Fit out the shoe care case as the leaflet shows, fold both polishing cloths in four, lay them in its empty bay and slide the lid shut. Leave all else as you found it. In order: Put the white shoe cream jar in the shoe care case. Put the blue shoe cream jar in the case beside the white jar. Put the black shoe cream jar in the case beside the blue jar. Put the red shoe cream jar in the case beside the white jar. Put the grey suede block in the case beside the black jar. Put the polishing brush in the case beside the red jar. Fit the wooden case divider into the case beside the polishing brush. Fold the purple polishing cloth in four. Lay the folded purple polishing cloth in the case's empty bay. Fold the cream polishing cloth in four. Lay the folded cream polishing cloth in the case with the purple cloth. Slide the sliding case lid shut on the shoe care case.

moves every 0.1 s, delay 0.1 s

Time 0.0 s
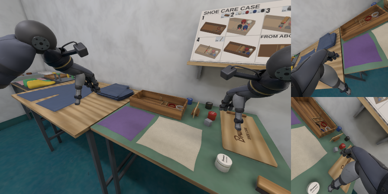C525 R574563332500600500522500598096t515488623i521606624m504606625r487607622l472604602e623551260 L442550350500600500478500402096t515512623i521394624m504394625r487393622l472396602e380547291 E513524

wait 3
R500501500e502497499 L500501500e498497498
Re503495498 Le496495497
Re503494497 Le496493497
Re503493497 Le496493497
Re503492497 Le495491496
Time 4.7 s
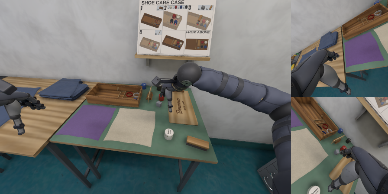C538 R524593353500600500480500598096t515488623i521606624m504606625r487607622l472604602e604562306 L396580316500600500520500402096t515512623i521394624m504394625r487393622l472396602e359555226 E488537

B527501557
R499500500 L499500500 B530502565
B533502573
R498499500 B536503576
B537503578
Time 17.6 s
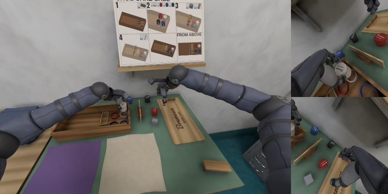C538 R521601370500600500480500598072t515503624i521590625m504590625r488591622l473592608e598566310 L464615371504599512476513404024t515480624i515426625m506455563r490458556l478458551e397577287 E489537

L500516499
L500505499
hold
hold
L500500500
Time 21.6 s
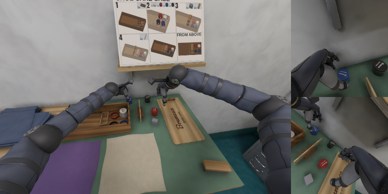C538 R521601370500600500480500598072t515503624i521590625m504590625r488591622l473592608e598566310 L468619403534590529528520406049t515497624i515410626m506456574r490460566l478461559e419584296 E489537

hold
L499505500
L499515501501499500500
L500522501t500495500i500504500
L501523500
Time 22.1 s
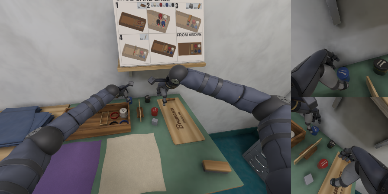C538 R521601371500600500480500598072t515503624i521590625m504590625r488591622l473592608e598566310 L468623404533589530528521406049t515497624i515410626m506456574r490460566l478461559e419586295 E489537

L500517500t500495500
Lt500495500i500504500
Li500504500
Lt500499500i500501500
L500500500t500494500i500505500m500500499r500500499l501500499
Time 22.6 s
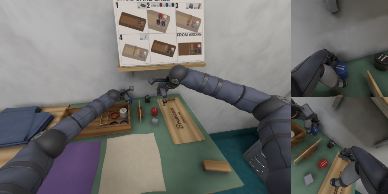C538 R521601371500600500480500598072t515503624i521590625m504590625r488591622l473592608e598566310 L468629404533589530529521406038t515489624i515417626m506456574r490460566l478461559e421589295 E489537

Li500507500m500501500r500500501l501500500
Lt500489500i500511500m500501500
Lt500497500i500504500r500500501
Lt501491499i501509499m500500498r500499498l500500498
Lt501487497i501514497m500500497r500500497
Lt501487497m500500497r500500497l500500497
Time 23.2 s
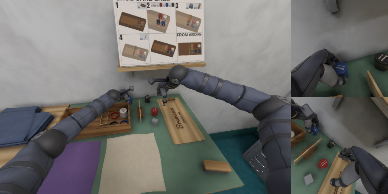C538 R521601370500600500480500598072t515503624i521590625m504590625r488591622l473592608e598566310 L468629404533589530529521406026t515482624i515425626m506457574r490460566l479461559e421589295 E489537

Lt501485497i502515497m500500497r500500497
Lm500500497r500500497l501499498
Li502514497m500500497r500500497l501499498
Lm500500497r500500497l500499498
L499491497500502500500
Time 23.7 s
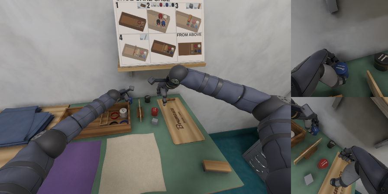C538 R521601370500600500480500598072t515503624i521590625m504590625r488591622l473592608e598566310 L468629404533589530529521406025t515481624i516426625m506457569r490460561l479460555e421589295 E489537

L498477493500504500500m500500497r500499497l500500498
L494463485500508500500e472485495
L490454473500515500500m500499497r500499498l500499498e459483489
L488453462500521500500e452483483
L489457454500524500500e453485479
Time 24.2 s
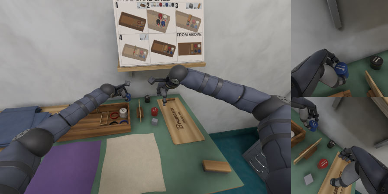C538 R521602370500600500480500598072t515503624i521590625m504590625r488591622l473592608e598566310 L466615397537589526517521404025t515481624i515427625m506457565r490459557l479459552e410585292 E489537

L493472449499525500500m500499499r500499499l500500499e458493475
L498492444499525499500e464504473
L503511441499525499500e468510471
L505520441499524499500
L505524449499520499500
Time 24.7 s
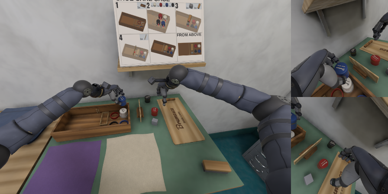C538 R521601371500600500480500598072t515503624i521590625m504590625r488591622l473592608e598566310 L464605370544589508475521406026t515481624i515427625m506455563r490458556l478459551e389583279 E489537

L504526462500514499500
L503528477500509500500
L502530490
L501524498
L500512500
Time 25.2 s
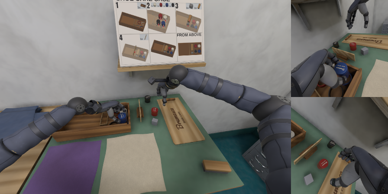C538 R521601371500600500480500598072t515503624i521590625m504590625r488591622l473592608e598566310 L466619352545589498454521414026t515481624i515427625m506455563r490458556l478459551e383591270 E489537

hold
hold
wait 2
L500500500
L501502501499500501500
L502503501499500502500
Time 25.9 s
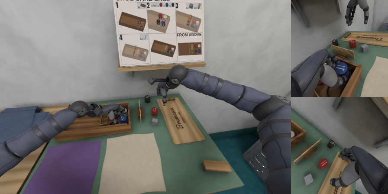C538 R521601370500600500480500598072t515503624i521590625m504590625r488591622l473592608e598566310 L466622352545589497454521414026t515481624i515427625m506455563r490458556l478459551e383592270 E489537

L501504500
L500504500
L500504500
L500504500
L500505500
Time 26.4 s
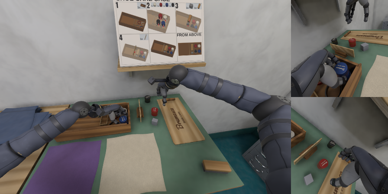C538 R521601371500600500480500598072t515503624i521590625m504590625r488591622l473592608e598566310 L466624352544590497454519413026t515481624i515427625m506455563r490458556l478459551e384593271 E489537

L499506500
L500505500
L500503500
L500501500
hold
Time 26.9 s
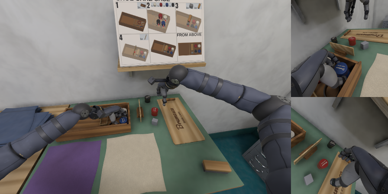C538 R521601370500600500480500598072t515503624i521590625m504590625r488591622l473592608e598566310 L466627352544590497454519413026t515481624i515427625m506455563r490458556l478459551e385594270 E489537

hold
Ri500501500m500499500
Rt500496501i498505501m500487497r500493499l500499500
Rt500491500i496510500m501466482r500475491l502481503
Rt500487499i495512499m501460463r501455470l506456491
Rt500489498i496509498m502470455r502459451l507449465
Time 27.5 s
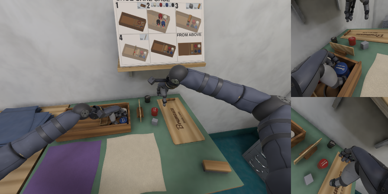C538 R521601371500600500480500598071t515499625i519596626m504574620r488580619l473587609e598566310 L466627352544590497454519413026t515481624i515427625m506455563r490458556l478459551e385594270 E489537

Rm501487469r502477459l503470453
Ri499502499r500495476
Rm500499496r501500496l499502484
Rr500500498l500500494
Rr501500498
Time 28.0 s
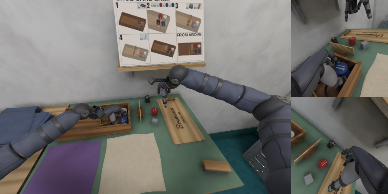C538 R521601371500600500480500598072t515488623i515605624m506544575r489540569l478539563e598566310 L466627352544590497454519413026t515481624i515427625m506455563r490458556l478459551e385594270 E489537

Rr500500498l501500498
Rr500500498
hold
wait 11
R494506509501498502500t500511502i500489502 L500499500t501489499i501509499r500499500
R487513518501496504500t500516502 L500495500t500498500i500502500r500499500
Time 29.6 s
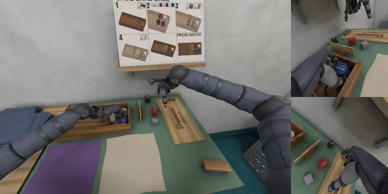C538 R521602371500600500480500598071t515488623i515605624m506544575r490540566l479539559e598566310 L466627352544590497454519413026t515481624i515427625m506455563r490458556l478459551e385594270 E489537

R481520527501495506500i500491501 L500481500t500501500i500499500r500501500
R478523534502494507500t500504500i500494500 L499467498t500502500i500498500r500501500
R477524538503492508500i500498500e479513510 L491457489501502502500t500503500i500497500e487475498
R478522541503492508500t500507500i500491501m500500499r500501499 L482457477501504505500m500500501r500500501l500500501e480473489
R481516544503492508500t500502500i500498500m501500500 L471469465502506509500i500498500m500501505r500500503l500500503
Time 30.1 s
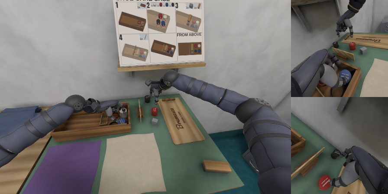C538 R510613388488599502469494595051t515502625i515592625m506544575r490540566l479539559e589573314 L463613349541591497452519414030t515484624i515423625m506455563r490458556l478459551e382588270 E489537

R484511545503493508500t500506500i500492500m500500499 L463484456502508511500m500500506r500501504l500501503
R488507540503494507500t500498499i500502499m500500501 L459491452502509511500i500499500m500500506r500501507l501502505
R492505531503495506500m499500500 L459493451502509511500m500500506l501501503
R496502517t500497500 L460493450503509512500m500501505r500500504l500500503
Ri500502500r500500501 L461493450502509512500l500500502
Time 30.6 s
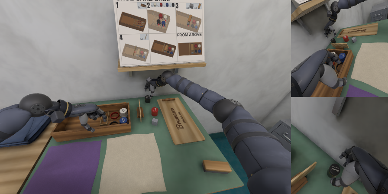C538 R503618407476597503460487590047t515505624i515589625m506544574r490541566l479539559e574577320 L443605326523597497438512423032t515485624i515422625m506456572r490459564l479460556e368578252 E489537

Rm501500500 L461493450502509512500r500500502
L461494452502509512500m500500501l501501502
L466495459502507510500
L473496468501506508500
L485498482
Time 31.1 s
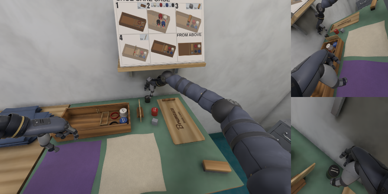C538 R503617408476597504460486590048t515504625i515590625m507544574r490540566l479539559e573578320 L423601302503600501426502432032t515485624i515422625m506457574r491459566l479461559e360569225 E489537

hold
hold
hold
R501511500
R501521500t500503500i500494500
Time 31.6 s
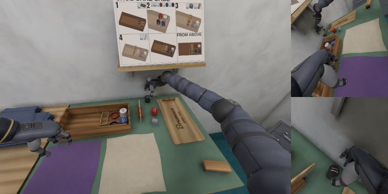C538 R503618408476597504460486590048t515504625i515590625m507544574r490540566l479539559e573578320 L420601299500600500425500434032t515485624i515422625m506456574r491459566l479461559e359566219 E489537

R500526500t500504500
R500523501i500494500
R501514500t500503500i500496500
Rt500503500
Rt500503500
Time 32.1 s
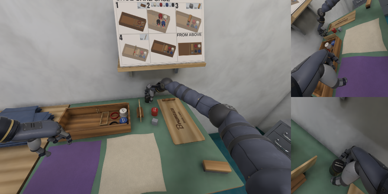C538 R503628408476597504460486590040t515508625i515583625m507544574r490540566l479539559e571583319 L420601299500600500425500434032t515485624i515422625m506456574r491459566l479461559e359566219 E489537

Rt500507500i500496500
Rt500510500i500489500
Rt500510500
Rt500508500i500496500
Rt500500499i500499500
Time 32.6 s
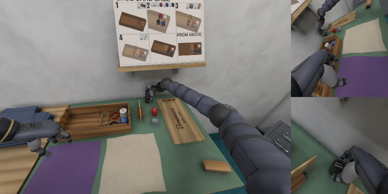C538 R503628408476597504460486590026t515518625i515574625m507544574r490540566l479539559e571583319 L420601300500600500425500434032t515485624i515422625m506456574r491459566l479461559e359566219 E489537

Rt501504499i501493499m500500498r500500498l500500499
Rt501509498i501487498m500500497r500500497l500500497
Rt501513498i501486497m500500497l501500497
Rt501515497i501486497m500500497r500500497
Rm500500497r500500497l501501497
Ri502486497m500500497
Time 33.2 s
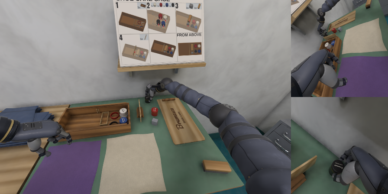C538 R503628408476597504460486590025t515518624i515572625m507544570r490540563l479539556e571583319 L420601300500600500425500434032t515485624i515422625m506456574r491459566l479461559e359566219 E489537

Rm500500497r500500497l500500498
Rt501515498m500500497r500500497l500500498
R500497499
R499487494500499500500m500500497r500501497l500501498
R498475486500497500500e515487499
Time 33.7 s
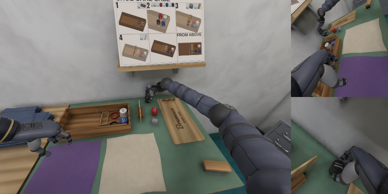C538 R503628408476597504460486590025t515518624i515572625m507544566r490540559l479540553e572583319 L420601299500600500425500434032t515485624i515422625m506456574r491459566l479461559e359566219 E489537

R497470470500494501500
R496471454500491500500m500501498r499501499l500501499
R494472446500490500500
R491473445499489500500
R481478447499488500500r500502499
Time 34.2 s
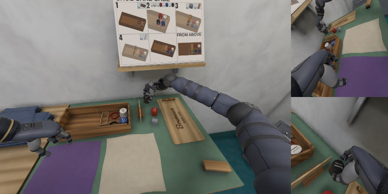C538 R500613387475597502448485584025t515518624i515572625m507545563r490542556l478541551e585578316 L420601300500600500425500434032t515485624i515422625m506456574r491459566l479461559e359566219 E489537

R468485451499488501500e502494500
R456495459499488501500
R448501466499489500500
R445505470500489500500
R445506471500489500500
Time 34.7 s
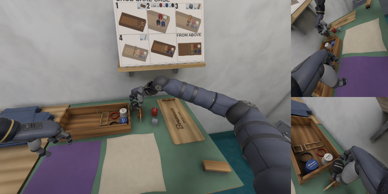C538 R480609365475597496432486572025t515518624i515572625m507545562r490543556l478541551e583577317 L420601300500600500425500434032t515485624i515422625m506456574r491459566l479461559e359567219 E489537

R446506471500490500500e461503511
R448506473500491501500e462502509
R459511479500492501500
R472518485500494500500
R487524493
